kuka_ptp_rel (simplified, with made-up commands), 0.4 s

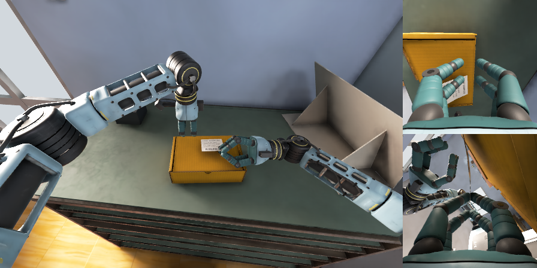R joints 36 54 -52 99 -25 58 -61, 439 -69 949, -6 100 2, -58 -1 -82, 0, tips 18 -5 131, 19 6 131, -19 5 130, -19 -6 130. L joints 88 16 -78 77 -101 98 61, 541 43 943, 11 1 -99, 99 3 11, 20, tips 18 18 131, 19 -18 131, -19 -18 131, -19 18 131. Torso joints 626. Base. Head 0 45. Camera 135 0 1328, 70 0 -71, 0 -100 0

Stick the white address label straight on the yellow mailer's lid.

R: PTP_REL {A1 0.90, A2 -0.05, A3 -2.39, A4 -0.91, A5 2.21, A6 -0.41, A7 10.39}
R: SET_index({index_x -1.0, index_y -0.1, index_z 0.0})
L: PTP_REL {A1 -0.32, A2 -9.55, A3 -2.09, A4 -6.59, A5 -3.02, A6 -3.49, A7 3.11}
L: GRIP(20.3)
